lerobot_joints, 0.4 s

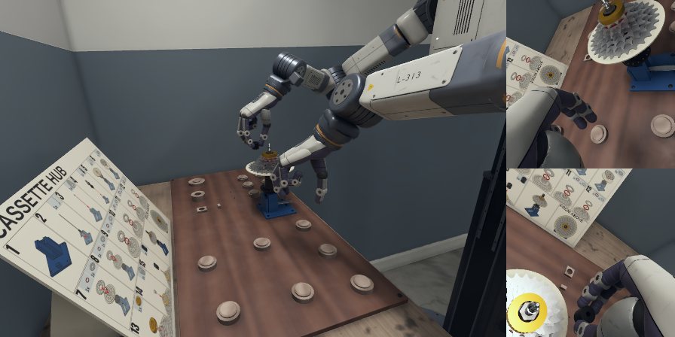R joints 50 25 -62 99 31 -73 42, 582 -33 1024, 2 0 -100, 94 35 2, 12, tips 16 32 124, 24 59 126, 6 60 125, -10 42 60, -22 41 54. L joints 51 59 -82 121 30 -51 52, 462 178 963, 0 0 -100, -91 42 0, 61, tips 15 -8 124, 24 -85 125, 6 -85 125, -10 -40 66, -21 -39 60. Torso joints 855. Base. Camera 488 693 1210, 13 -93 -34, -99 -13 -5
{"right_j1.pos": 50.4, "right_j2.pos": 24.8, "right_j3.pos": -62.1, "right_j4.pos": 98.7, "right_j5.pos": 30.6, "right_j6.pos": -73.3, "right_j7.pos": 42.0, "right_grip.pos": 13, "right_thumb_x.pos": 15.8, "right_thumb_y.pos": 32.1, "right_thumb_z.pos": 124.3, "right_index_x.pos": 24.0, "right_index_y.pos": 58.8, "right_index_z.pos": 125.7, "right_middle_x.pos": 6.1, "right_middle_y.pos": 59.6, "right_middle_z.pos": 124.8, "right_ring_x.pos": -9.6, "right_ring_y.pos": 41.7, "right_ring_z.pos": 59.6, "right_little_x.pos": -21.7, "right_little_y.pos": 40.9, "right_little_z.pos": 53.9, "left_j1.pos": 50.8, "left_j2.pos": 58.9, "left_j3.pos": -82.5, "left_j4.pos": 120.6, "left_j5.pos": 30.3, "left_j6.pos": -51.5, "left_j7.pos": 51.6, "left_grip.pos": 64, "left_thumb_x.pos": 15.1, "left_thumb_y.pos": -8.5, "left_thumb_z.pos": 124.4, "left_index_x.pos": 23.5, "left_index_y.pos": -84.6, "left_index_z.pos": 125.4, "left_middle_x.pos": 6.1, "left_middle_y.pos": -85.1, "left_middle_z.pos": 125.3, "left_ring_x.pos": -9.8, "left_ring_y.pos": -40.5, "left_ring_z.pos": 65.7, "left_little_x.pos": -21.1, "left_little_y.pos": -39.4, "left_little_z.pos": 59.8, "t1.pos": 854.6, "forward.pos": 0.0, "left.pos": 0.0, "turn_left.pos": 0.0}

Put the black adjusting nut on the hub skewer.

{"right_j1.pos": 54.7, "right_j2.pos": 25.0, "right_j3.pos": -62.1, "right_j4.pos": 102.8, "right_j5.pos": 43.2, "right_j6.pos": -72.3, "right_j7.pos": 27.8, "right_grip.pos": 0, "right_thumb_x.pos": 16.3, "right_thumb_y.pos": 38.6, "right_thumb_z.pos": 122.5, "right_index_x.pos": 23.1, "right_index_y.pos": 55.0, "right_index_z.pos": 124.6, "right_middle_x.pos": 6.1, "right_middle_y.pos": 56.7, "right_middle_z.pos": 123.5, "right_ring_x.pos": -9.6, "right_ring_y.pos": 41.8, "right_ring_z.pos": 59.5, "right_little_x.pos": -21.5, "right_little_y.pos": 41.0, "right_little_z.pos": 53.8, "left_j1.pos": 50.8, "left_j2.pos": 58.9, "left_j3.pos": -82.5, "left_j4.pos": 120.6, "left_j5.pos": 30.3, "left_j6.pos": -51.4, "left_j7.pos": 51.6, "left_grip.pos": 64, "left_thumb_x.pos": 15.2, "left_thumb_y.pos": -7.9, "left_thumb_z.pos": 124.4, "left_index_x.pos": 23.5, "left_index_y.pos": -84.8, "left_index_z.pos": 125.4, "left_middle_x.pos": 6.0, "left_middle_y.pos": -84.9, "left_middle_z.pos": 125.6, "left_ring_x.pos": -9.9, "left_ring_y.pos": -40.5, "left_ring_z.pos": 65.0, "left_little_x.pos": -20.8, "left_little_y.pos": -39.5, "left_little_z.pos": 60.0, "t1.pos": 854.7, "forward.pos": 0.0, "left.pos": -0.1, "turn_left.pos": 0.0}
